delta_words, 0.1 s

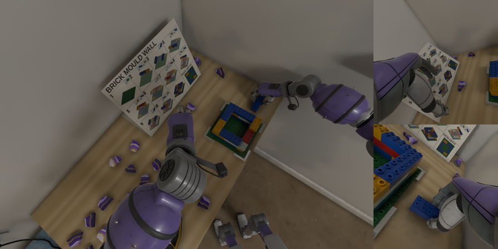R 328 740 396, 0 100 0, -83 0 56, 25, tips 16 26 124, 24 67 125, 6 66 125, -10 40 63. L -15 490 169, -2 97 25, 8 25 -96, 74, tips 15 -2 124, 23 -91 125, 6 -91 125, -10 -40 66. Base. Camera 769, -2 94 35, 100 2 0

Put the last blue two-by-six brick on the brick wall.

R left 5 up 38 near 12 close 15t504535485i498483494m499480491r500500498 L right 0 open 1t500500500i500500500m500500500r500500500 B500500500
